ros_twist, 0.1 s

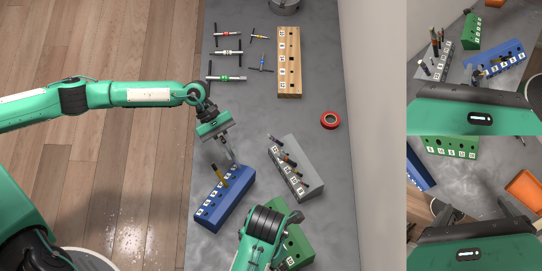R 490 -514 238, 0 0 -100, 0 -100 0, 110. L 688 -197 117, -9 -83 -55, -92 28 -27, 11. Camera 104 -824 1573, 33 42 -84, 75 -66 -4

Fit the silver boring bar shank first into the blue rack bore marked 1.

right_twist: {linear: {x: 0.000, y: 0.000, z: 0.000}, angular: {x: 0.00, y: 0.00, z: 0.00}}
right_gripper: {position: 0.110}
left_twist: {linear: {x: 0.004, y: -0.012, z: -0.023}, angular: {x: 0.00, y: 0.00, z: 0.00}}
left_gripper: {position: 0.000}
